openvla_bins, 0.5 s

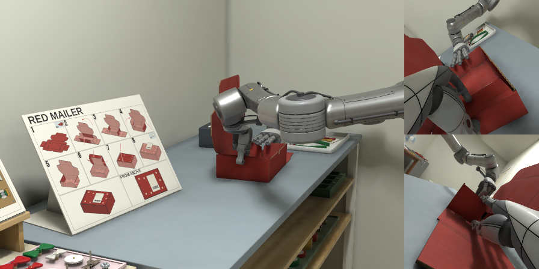R 227 96 2009, -23 92 -31, -33 -38 -86, 59, tips 26 88 116, 37 158 100, 6 170 106, -26 162 98. L 129 79 1752, 5 95 32, -28 32 -91, 22, tips 15 -23 122, 17 -75 122, 7 -47 77, -11 -44 69. Camera 1259, 0 -98 -21

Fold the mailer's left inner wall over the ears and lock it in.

128 128 128 128 128 128 139 128 128 128 128 128 129 128 128 128 128 130 126 128 140 128 60 127 149 53 128 131 128 128 125 129 128 128 126 128 127 126
